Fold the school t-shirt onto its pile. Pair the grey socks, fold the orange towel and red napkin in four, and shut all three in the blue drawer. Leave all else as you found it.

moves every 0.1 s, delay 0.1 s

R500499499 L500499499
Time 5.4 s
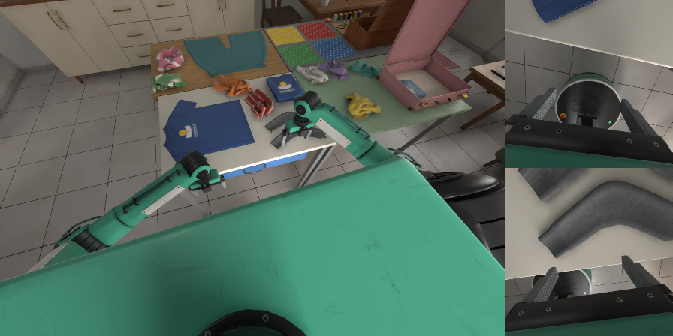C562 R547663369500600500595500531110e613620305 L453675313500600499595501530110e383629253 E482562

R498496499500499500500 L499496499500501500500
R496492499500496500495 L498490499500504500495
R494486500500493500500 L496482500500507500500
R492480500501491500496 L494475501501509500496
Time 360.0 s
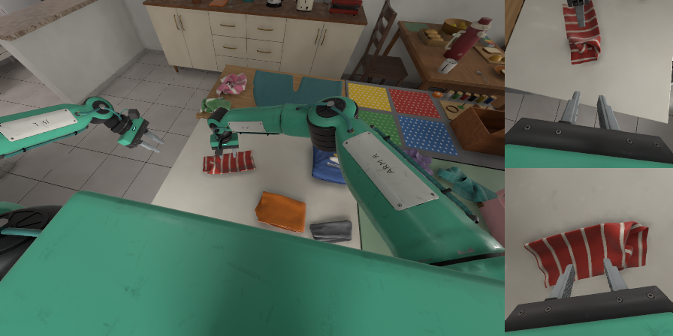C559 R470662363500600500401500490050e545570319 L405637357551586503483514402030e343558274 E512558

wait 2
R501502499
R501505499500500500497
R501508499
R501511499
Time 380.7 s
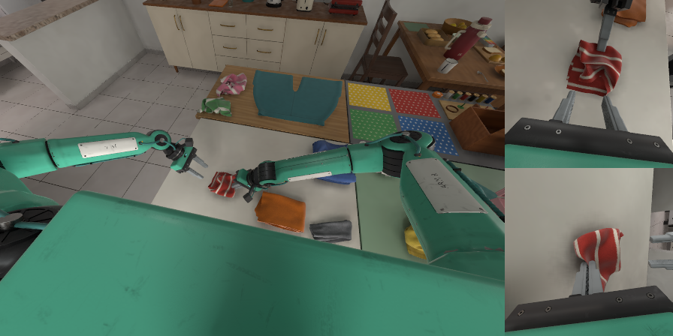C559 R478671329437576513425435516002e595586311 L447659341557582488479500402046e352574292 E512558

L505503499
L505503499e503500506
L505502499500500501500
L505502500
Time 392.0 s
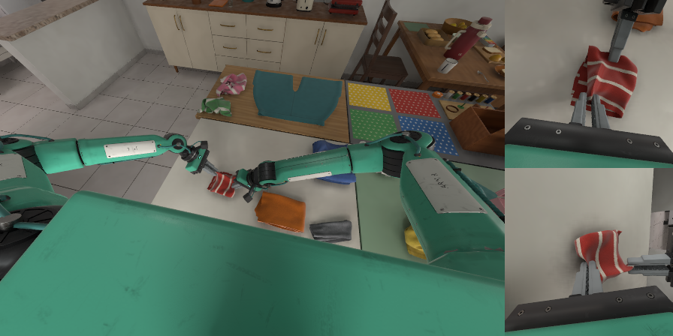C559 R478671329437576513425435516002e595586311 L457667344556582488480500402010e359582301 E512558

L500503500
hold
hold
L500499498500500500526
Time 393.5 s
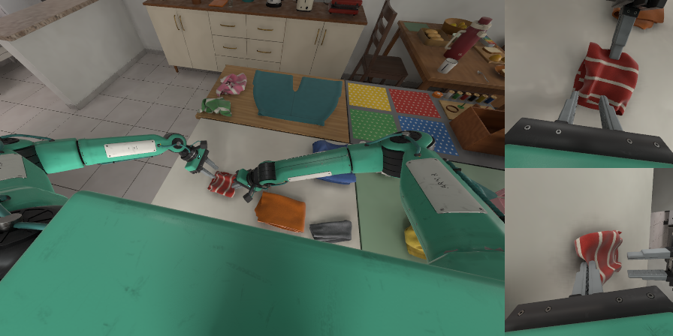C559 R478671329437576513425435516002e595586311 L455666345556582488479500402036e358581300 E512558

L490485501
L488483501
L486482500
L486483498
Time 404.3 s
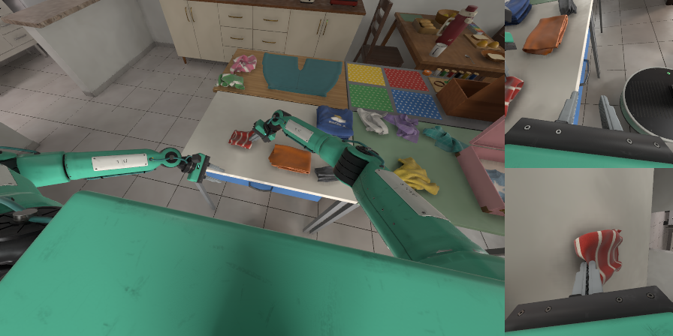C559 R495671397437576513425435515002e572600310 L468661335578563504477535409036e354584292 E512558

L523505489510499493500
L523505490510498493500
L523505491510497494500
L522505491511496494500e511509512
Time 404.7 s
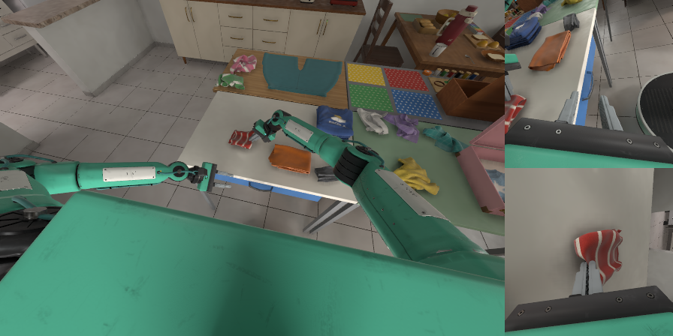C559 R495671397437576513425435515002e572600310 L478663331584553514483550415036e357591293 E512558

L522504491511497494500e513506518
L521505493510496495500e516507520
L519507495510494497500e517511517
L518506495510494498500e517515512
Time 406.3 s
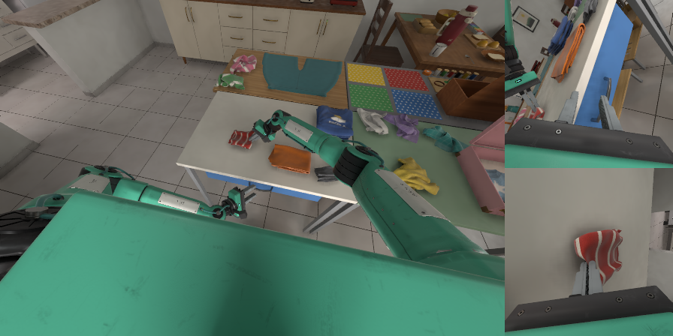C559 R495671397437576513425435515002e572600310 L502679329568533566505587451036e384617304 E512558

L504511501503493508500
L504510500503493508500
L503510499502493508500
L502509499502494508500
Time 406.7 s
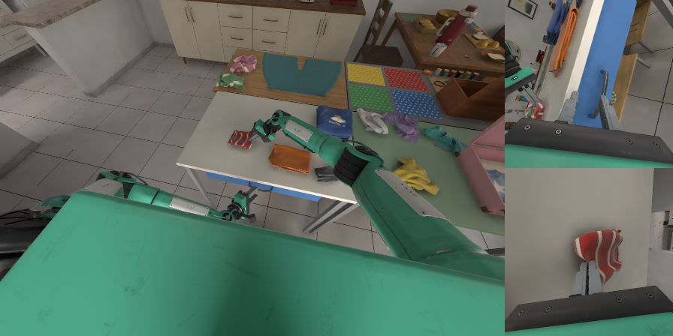C559 R495671397437576513425435515002e572600310 L503684329556537574500590456036e391623303 E512558

L502509499501495508500
L501509498501495508500
L501508497501495508500e514507502
L501507497500496508500
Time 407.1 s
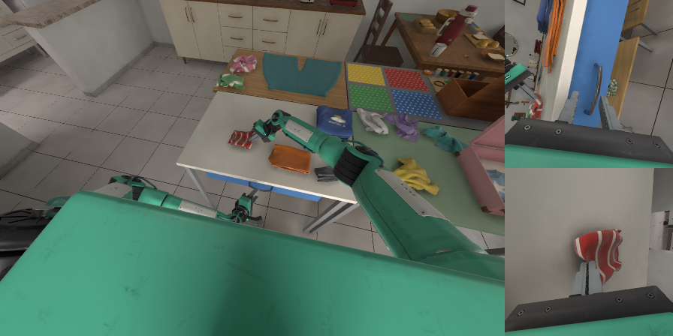C559 R495671397437576513425435515002e572600310 L503689329543542580491590458036e398628302 E512558

L501506497500496507500
L500506497500497506500
L500505497499497506500
L500503498
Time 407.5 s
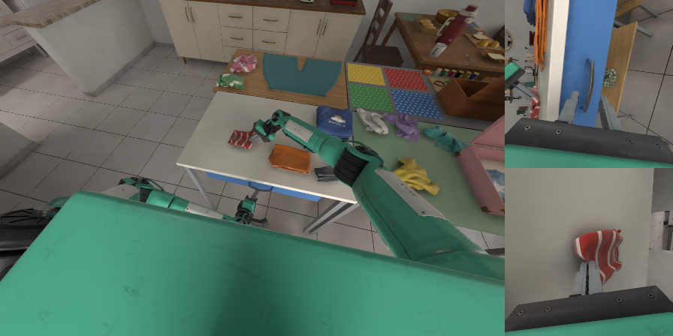C559 R495671397437576513425435515002e572600310 L504692328536545582485589457036e401630301 E512558

hold
hold
hold
L501499500501500500497
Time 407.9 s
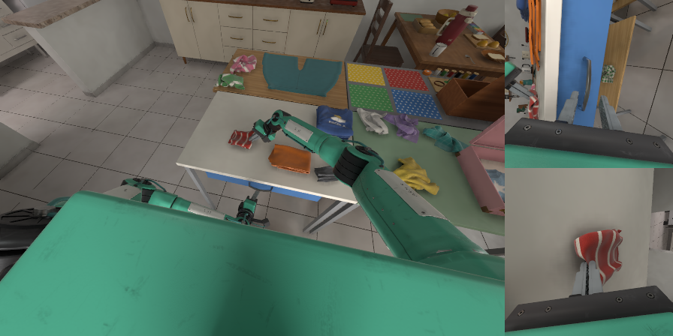C559 R495671397437576513425435515002e572600310 L504693328533547582483588456036e402631301 E512558

L501500501
L501500503
L502500504
L502501504
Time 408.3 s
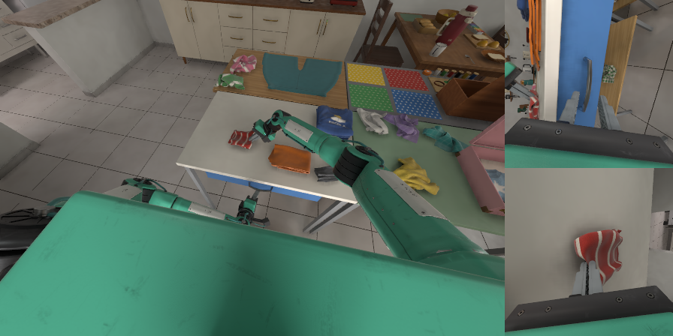C559 R495671397437576513425435515002e572600310 L504693329533547582483589457033e403631301 E512558

L502501504
L502501505500500500497
L502501505
L502501504
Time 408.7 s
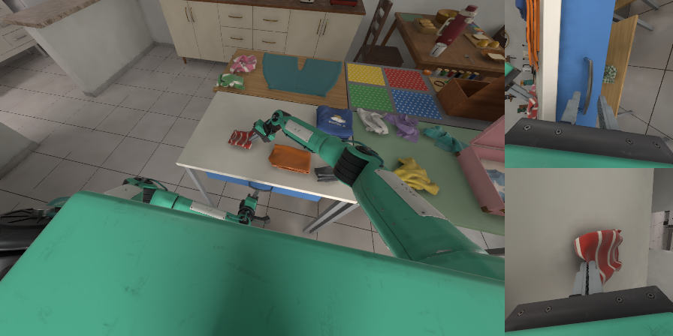C559 R495671397437576513425435515002e572600310 L505694331533547582483588457030e403631302 E512558

L502501504
L502501504
L502501504
L502501504
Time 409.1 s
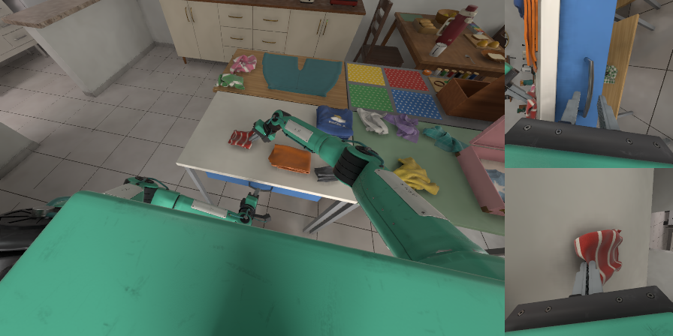C559 R495671397437576513425435515002e572600310 L505695334533547582483588457030e404631303 E512558

L502501504
L502502504
L502502503
L502502503
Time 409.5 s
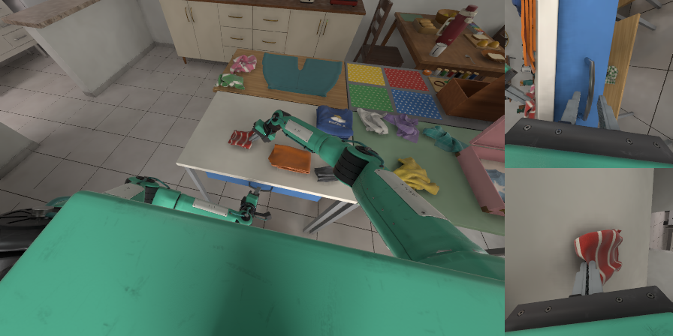C559 R495671397437576513425435515002e572600310 L506696336533547582483589457030e405631303 E512558

L503502503
L503502504
L502502504500500501497
L501501503e504498505
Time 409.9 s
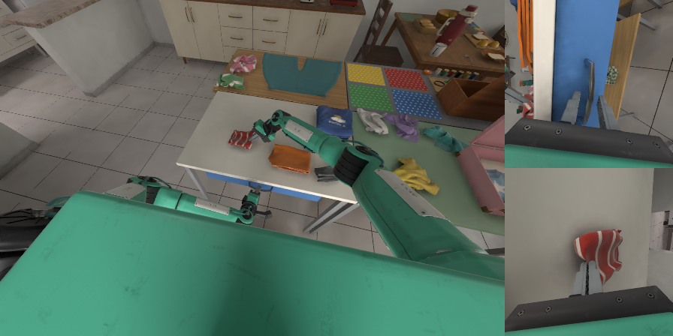C559 R495671397437576513425435515002e572600310 L507697338533547582483588457028e406631303 E512558

L501501502
hold
hold
hold
L501499499500500500473
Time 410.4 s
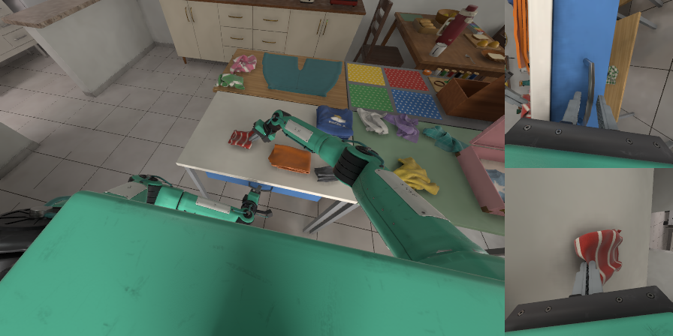C559 R495671397437576513425435515002e572600310 L507698339532547582482588457027e407631304 E512558

hold
hold
hold
hold
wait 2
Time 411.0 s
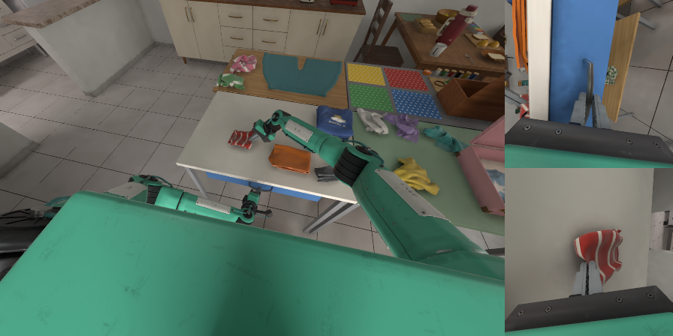C559 R495671397437576513425435515002e572600310 L507698338532547582483588456012e407631304 E512558

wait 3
L500497499
L500497497
L499497494
L498497490
L497498486
L496498483
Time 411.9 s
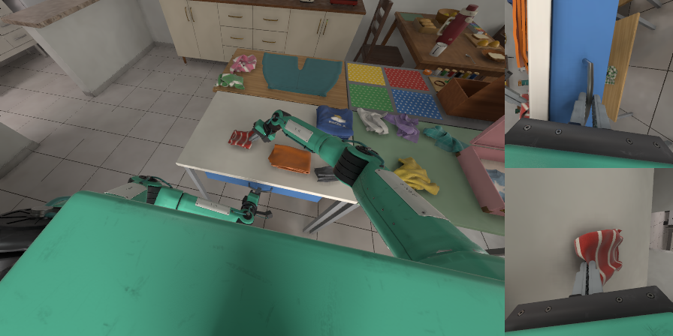C559 R495671396437576513425435515002e572600310 L507698336532547582483588456012e406632302 E512558

L496498482
L496498483
L496498483
L496498483
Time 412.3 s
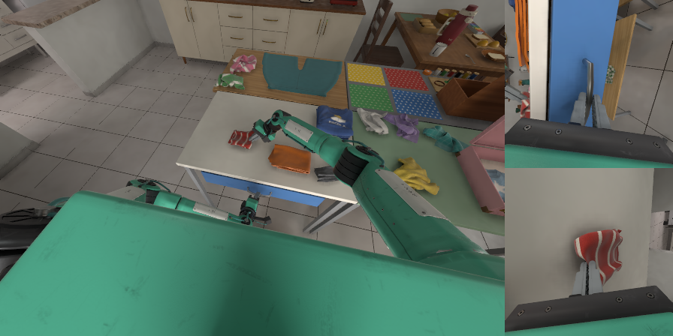C559 R495671396437576513425435515002e572600310 L505698330532547582483588456012e405633300 E512558

L496498483
L496498483
L495498483
L495498483
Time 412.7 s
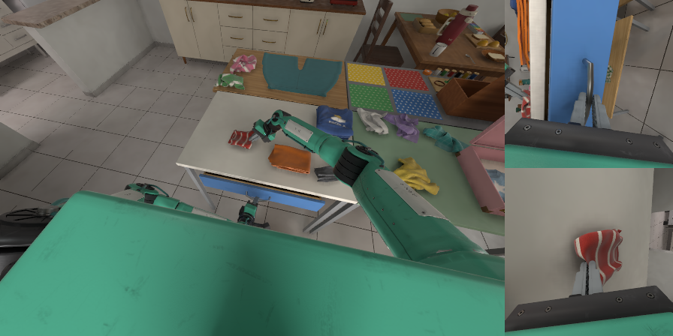C559 R495671396437576513425435515002e572600310 L504698324532547582483588456012e404634297 E512558

L495498483
L495498483
L495498483
L495499483
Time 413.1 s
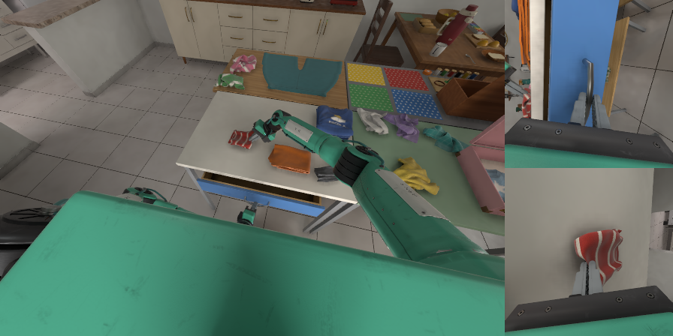C559 R495671396437576513425435515002e572600310 L502698318532547582483588456012e402636294 E512558

L495499483
L495499483
L495499483
L495499483
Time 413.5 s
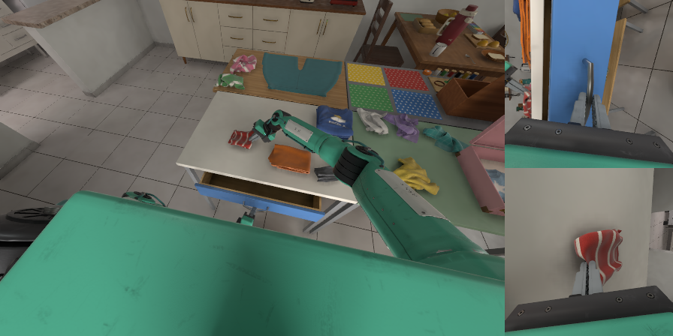C559 R495671397437576513425435515002e572600310 L501698311532547582483588456012e401637290 E512558

L495499483
L495499483
L495499483
L495499485
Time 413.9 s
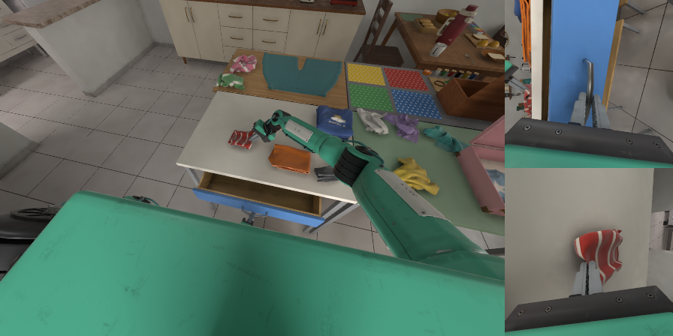C559 R495671397437576513425435515002e572600310 L499698305532547582483588456012e400638288 E512558

L496499489
L497499491
L497499493
hold
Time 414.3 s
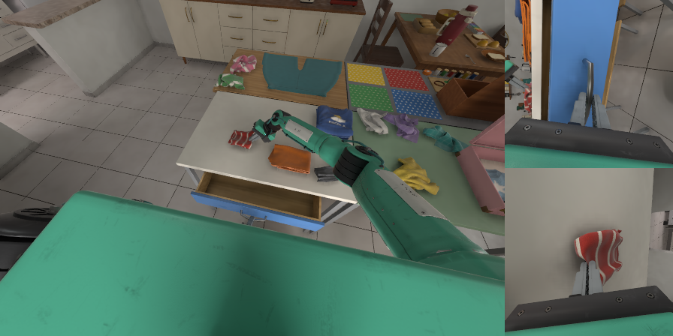C559 R495671397437576513425435515002e572600310 L498698301533547582483588456012e400639285 E512558

hold
hold
L498499497
L498499496
L497499494
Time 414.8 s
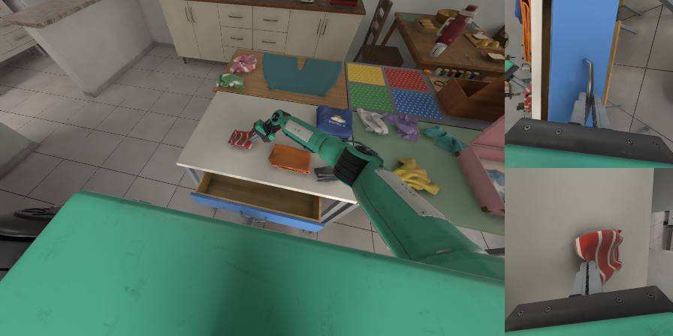C559 R495671397437576513425435515002e572600310 L498698300533547582483588456012e399639285 E512558

L497499493
L497499493
L497499492
L497499492
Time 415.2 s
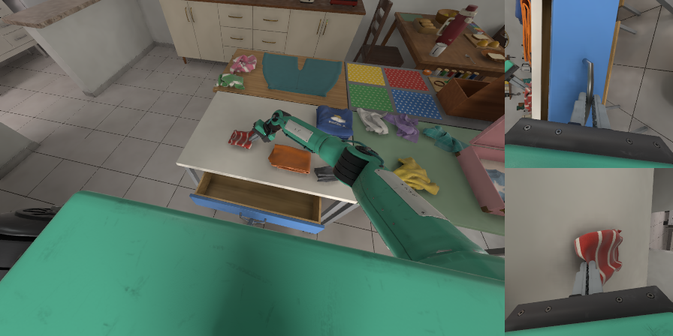C559 R495671397437576513425435515002e572600310 L497698298533547582483588456012e399639284 E512558

L497499492
L497499492500499500500
L497499492
L498499492
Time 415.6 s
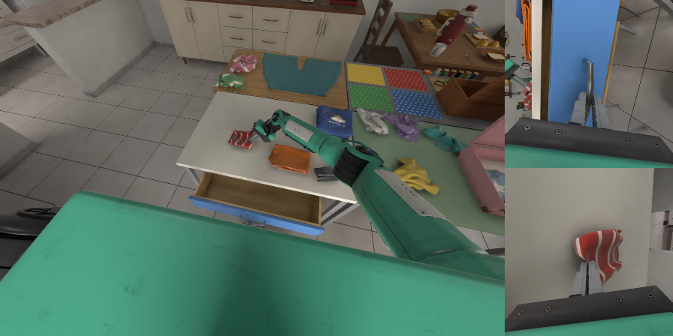C559 R495671397437576513425435515002e572600310 L497698295532547582484588456012e399640282 E512558

L498499492
L498499492
L498499492
L498499491
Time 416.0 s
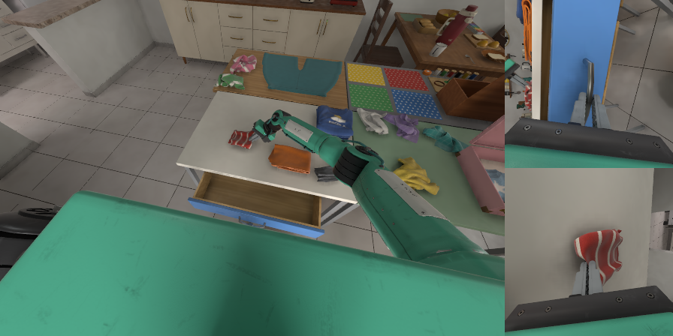C559 R495671397437576513425435515002e572600310 L496698293532547582484589456011e399640281 E512558

L498499491
L498499491
L498499492
L498499492
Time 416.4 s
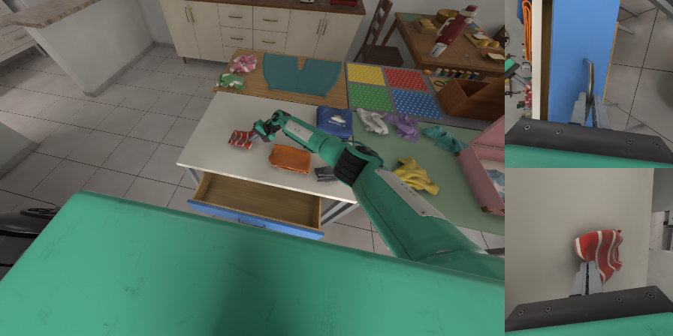C559 R495671397437576513425435515002e572600311 L496698291532546583484589456011e398641279 E512558

L498499492
L498500491
L498500491
L498500491
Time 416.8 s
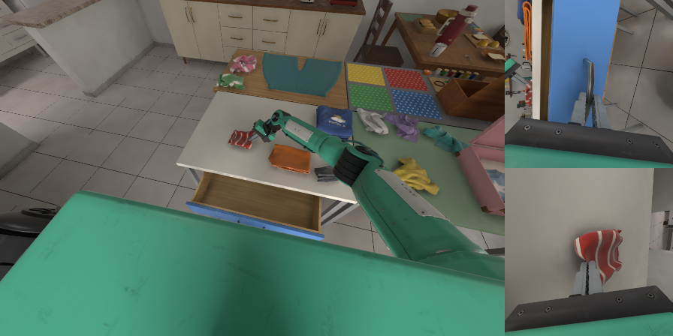C559 R495671397437576513425435515002e572600311 L495698288532546583484589456011e398641278 E512558

L498500492
L498500492
L498500492
L498500491
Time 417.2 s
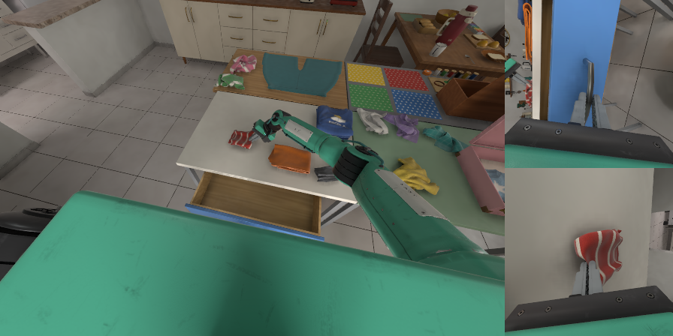C559 R495671397437576513425435515002e572600311 L495698286532546583484589456011e398642276 E512558

L498500492
L498500492
L498500492
L498500491
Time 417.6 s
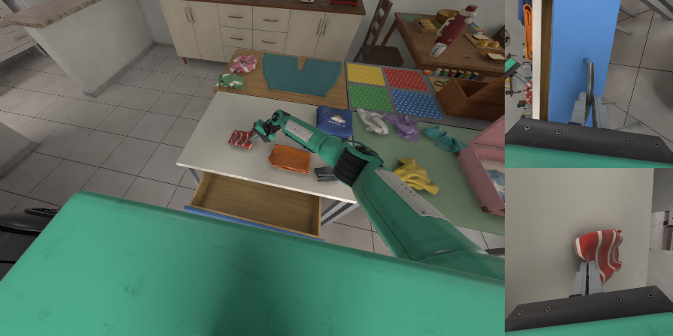C559 R495671397437576513425435515002e572600311 L494698283532546583484589456011e398642275 E512558

L498500491
L499500491
L499500492
L499500492
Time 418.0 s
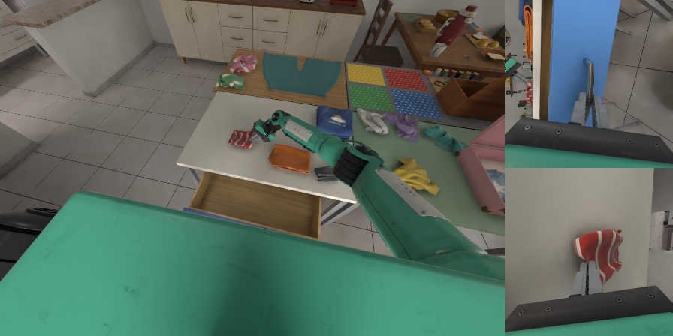C559 R495671397437576513425435515002e572600311 L494698281532546583484589456011e398642274 E512558

L499500491
L499500491
L499500491
L499500491
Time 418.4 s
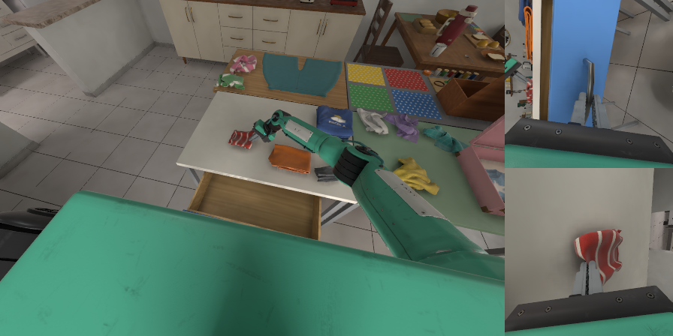C559 R495671397437576513425435515002e572600311 L493698279532546583484589456011e398643273 E512558

L499500491
L499500491
L499500491
L499500491
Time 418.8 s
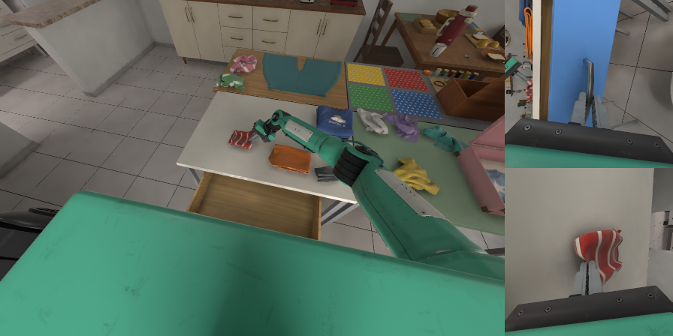C559 R495671397437576513425435515002e572600311 L492698277532546583484589457011e397643271 E512558

L499500491
L499500492
L499500492
L499500491
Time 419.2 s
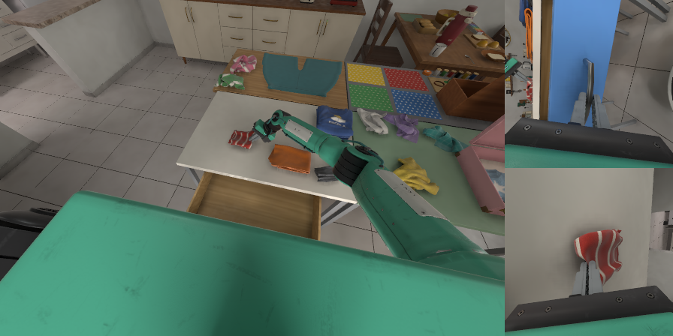C559 R495671397437576513425435515002e572600311 L492698274532546583484589456011e397643270 E512558

L499500492
L500500494
hold
hold
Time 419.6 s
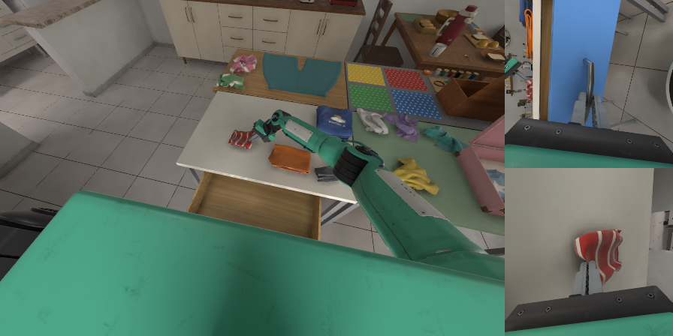C559 R495671397437576513425435515002e572600311 L492698273532546583484589456011e397643269 E512558

R499496499500500499500
R498492499500500497500
R496489499499500495500
R494487499498500494500
R491483500498500492500
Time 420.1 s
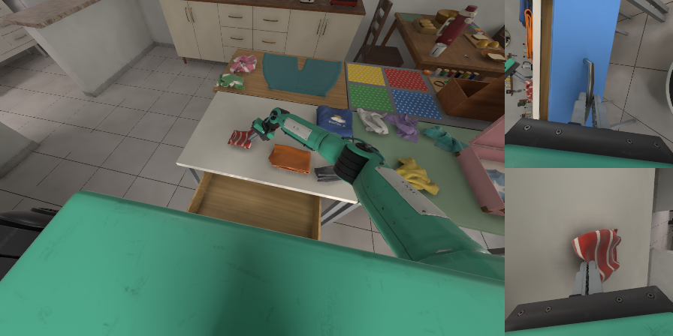C559 R494668397441580512422440516002e570596313 L492698273532546583484589456011e397643269 E512558

R491480500498501491500
R490478500498501491500
R490479499498500490500
R491479499498500490500
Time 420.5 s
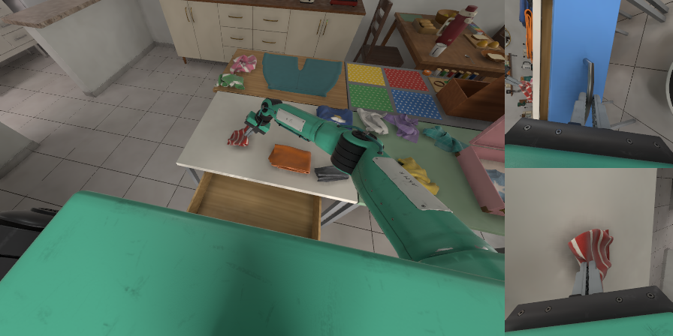C559 R489660398452587510415451519002e564587317 L492698273532546583484589456011e397643269 E512558

R491479499498500490500
R490479498498500491500
R490479498498500491500
R490479497498500490500
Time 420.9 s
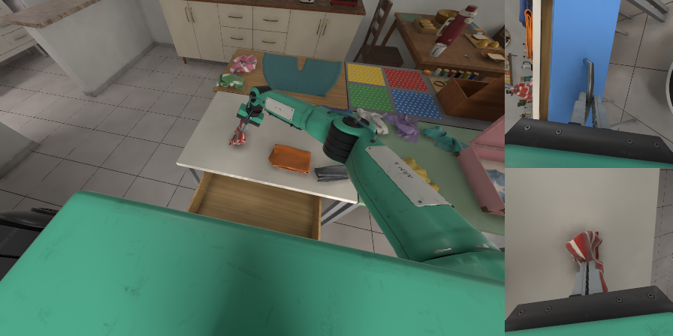C559 R485652398464593508409463520002e558580319 L492698272532546583484589456011e397644269 E512558

R488480495498500491500
R487482492499500492500
R487485488499500493500
R488487484498500494500
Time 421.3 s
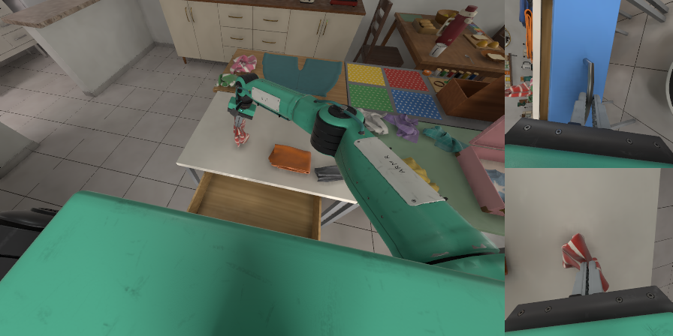C559 R479644395479598505405478521002e546572319 L492698272532546583484589456011e398644268 E512558

R489488481498500494500
R489489480499499495500
R488491479499499496500
R489493479499500497500
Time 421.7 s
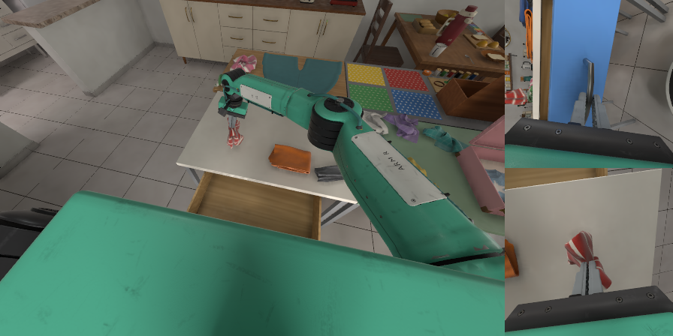C559 R474639388487599503403487520002e545568320 L492698273532546583484589456011e398644269 E512558

R489494478
R489496478500500499500
R489498478500500499500
R489499477
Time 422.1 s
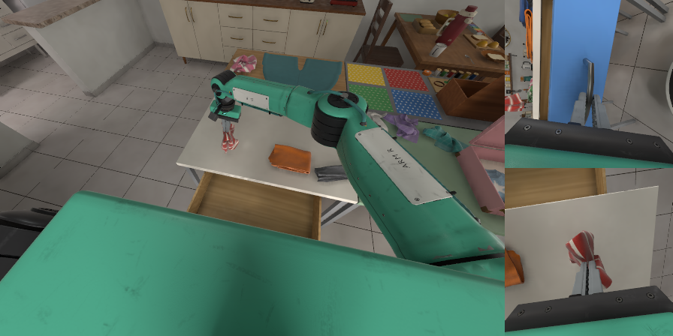C559 R468638379490599503403490521002e546566320 L492698273532546583484589456011e397644269 E512558

R490499477
R490499477
R490499477499500499500
R490499477
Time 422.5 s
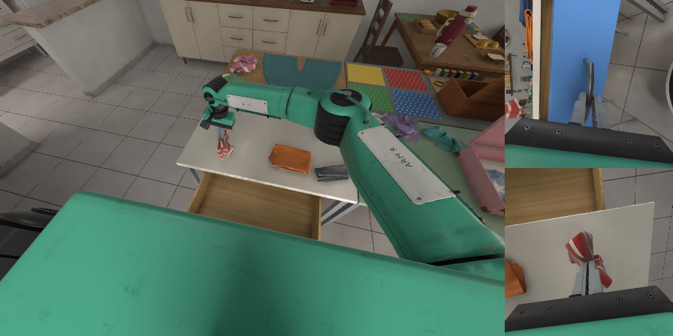C559 R463638369490599503403490521002e547565321 L492698273532546583484589456011e397644269 E512558

R491499477
R492500477
R492500477
R491500476
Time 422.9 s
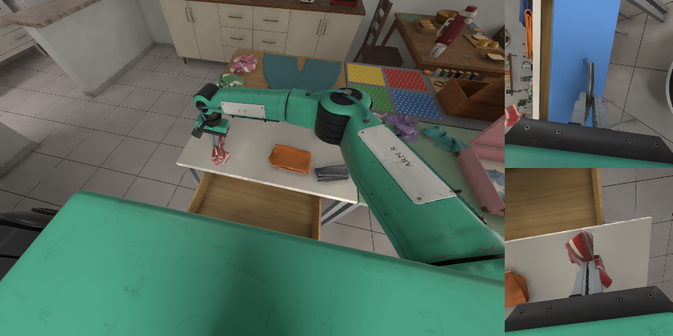C559 R459638360491600502403491521002e548565321 L492698273532546583484589456011e397644269 E512558

R491499476
R491499476
R491500476
R492500476
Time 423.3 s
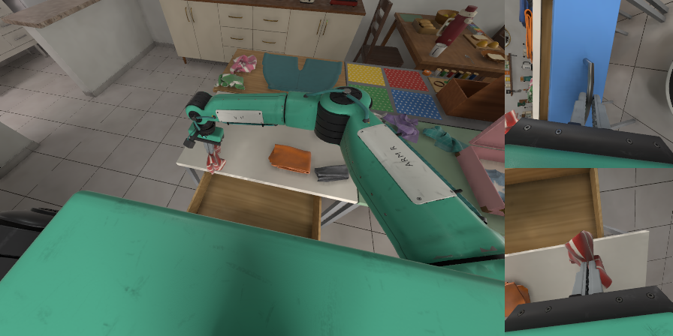C559 R455638351491600502403491521002e547564321 L492698273532546583484589456011e398644269 E512558

R492500477
R492501477
R492502476
R492504476
